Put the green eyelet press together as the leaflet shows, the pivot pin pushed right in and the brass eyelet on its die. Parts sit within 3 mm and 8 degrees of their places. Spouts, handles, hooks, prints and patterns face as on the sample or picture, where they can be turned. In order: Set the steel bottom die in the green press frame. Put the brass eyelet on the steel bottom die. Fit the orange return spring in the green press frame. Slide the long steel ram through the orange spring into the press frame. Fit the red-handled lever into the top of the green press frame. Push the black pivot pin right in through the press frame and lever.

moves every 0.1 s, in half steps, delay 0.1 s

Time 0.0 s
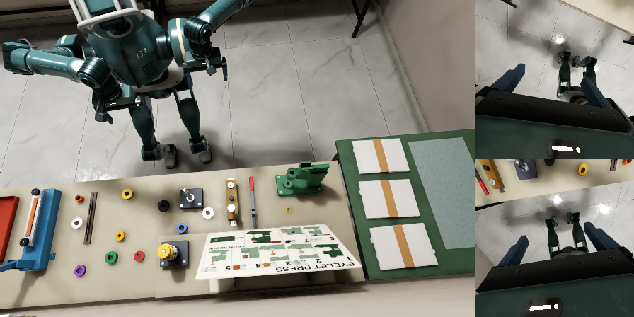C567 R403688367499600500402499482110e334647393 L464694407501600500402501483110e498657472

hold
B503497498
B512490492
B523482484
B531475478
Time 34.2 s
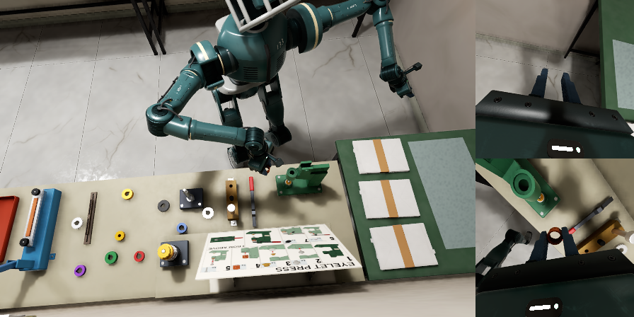C567 R519746344523597489457500410027e433682360 L688770447574567504505500400028e631700510

R584482490500488500500
R572494491499490498500
R550502494499494498500
R529502497499496498500
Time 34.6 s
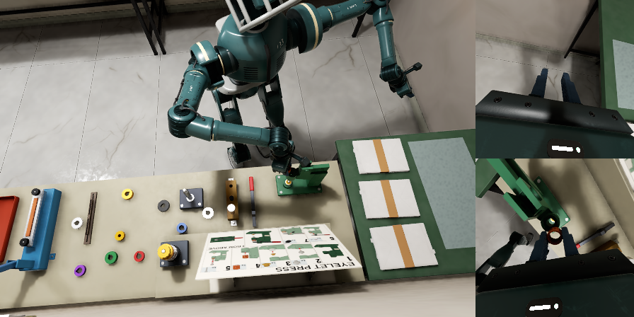C567 R536742342524597491465500406027e450680358 L688770447574567504505500400028e631700510

R513502498
hold
hold
hold
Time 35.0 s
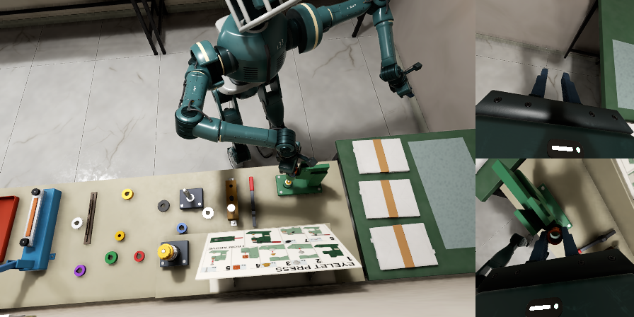C567 R542742341525597491467500405027e454681357 L688769447574567504505500400028e631700510

R498504501501500502500
R500506503
R501508502
R500508500
R500508500
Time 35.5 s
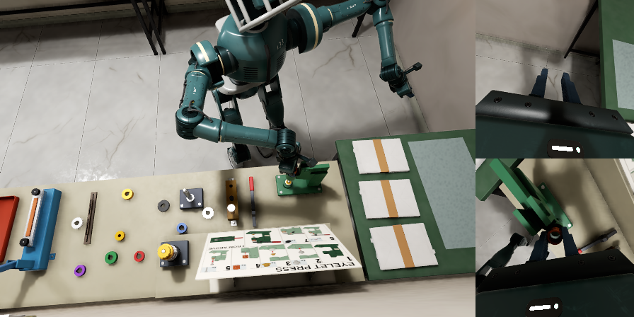C567 R542743341524597492467500405027e454681357 L688770447574567504505500400028e631700510

R500510500
hold
hold
hold
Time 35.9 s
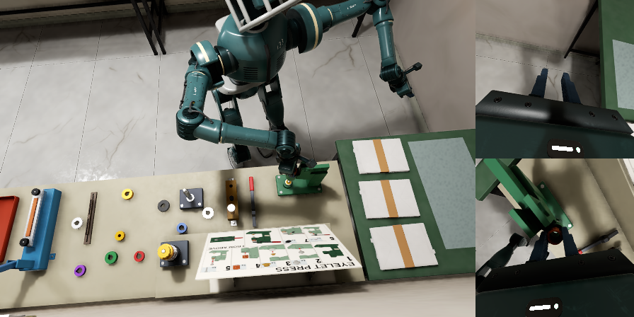C567 R542745341524597492467500405027e454682357 L688769447574567504505500400028e631700510

R500500500500500500512
hold
hold
hold
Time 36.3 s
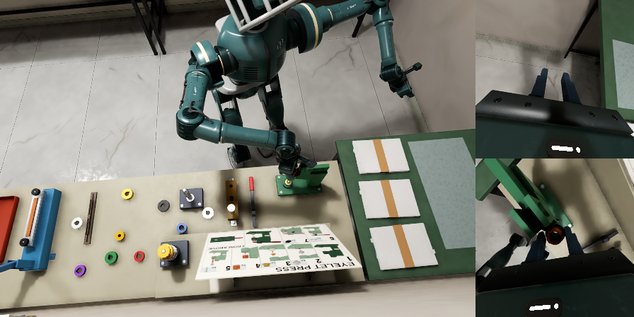C567 R542745341524597492467500405039e454682357 L688769447574567504505500400028e631700510

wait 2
R496490501
R494476502500500500509
R491460504e490478507
R485454503500502500500e484474509
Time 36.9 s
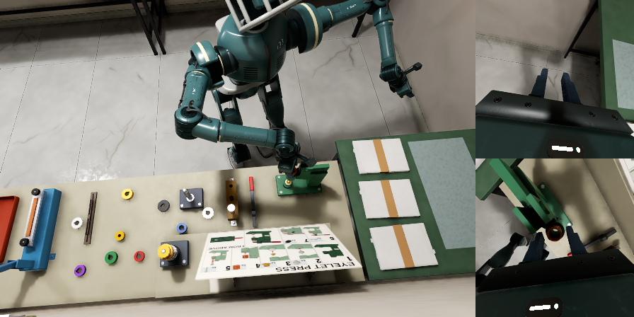C567 R541743341524597492467500405044e454681357 L688769447574567504505500400028e631700510

R478462496501508502500
R471478486504514502500
R458488478505524504500
R446492472506530505500
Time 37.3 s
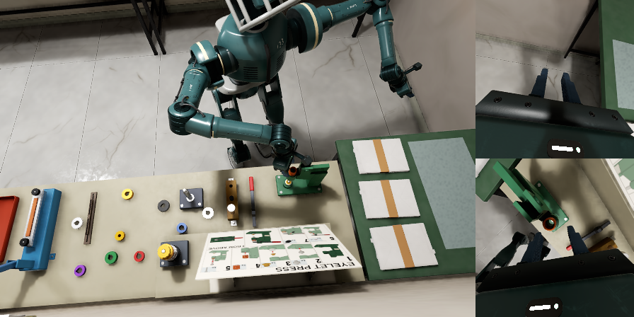C567 R535734340522597492460501408048e450677359 L688770447574567504505500400028e631700510

R438502468506534505500
R436514464506536505500
R436520464506536505500e465504505
R438524463506536505500e469504505
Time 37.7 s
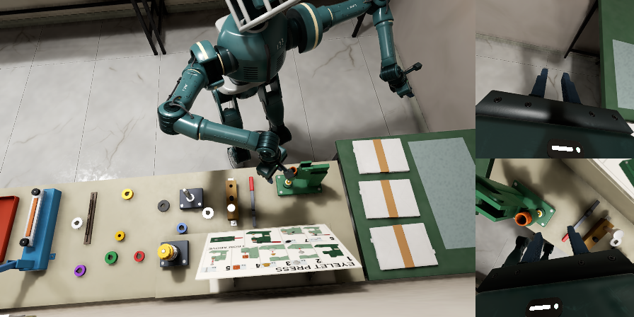C567 R522736333516598491438503422048e442678359 L688770447574567504505500400028e631700510

R439526465506536505500e471508503
R439530465506534505500e475512503
R439530465507536507500
R441528465506536505500
